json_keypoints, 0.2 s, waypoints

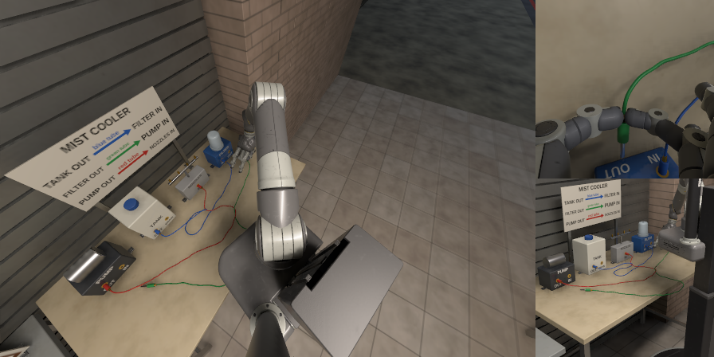R 576 -259 48, -9 33 -94, -23 91 34, 0, tips 0 -14 158, 30 93 176, 0 10 160, -30 94 177. Base. Camera -10 109 917, 39 -37 -85, -68 -73 0
{"arm": {"points": [587.7, -298.3, 160.4, 578.6, -268.3, 44.1, 574.0, -249.7, 51.0], "thumb": [0.0, -13.9, 158.3], "index": [30.3, 93.2, 176.3], "middle": [0.0, 9.8, 160.4], "ring": [-30.3, 93.8, 176.6]}, "base": [0.0, 0.0, 0.000]}

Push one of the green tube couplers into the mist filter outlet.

{"arm": {"points": [589.7, -297.6, 160.3, 580.8, -267.4, 44.0, 576.2, -249.2, 50.8], "thumb": [0.0, -8.9, 155.9], "index": [30.3, 94.4, 176.3], "middle": [0.0, 2.5, 156.1], "ring": [-30.3, 93.9, 176.5]}}
